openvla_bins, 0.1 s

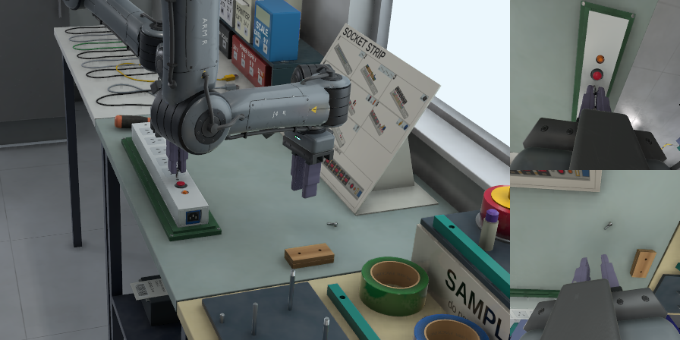R 93 32 1541, -6 89 45, 54 40 -74, 24. L -152 -10 1583, -5 90 44, -94 10 -32, 8. Base. Camera 786, 5 -90 -44

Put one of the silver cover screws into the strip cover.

133 130 129 126 154 140 65 128 128 128 128 128 128 0 128 128 128
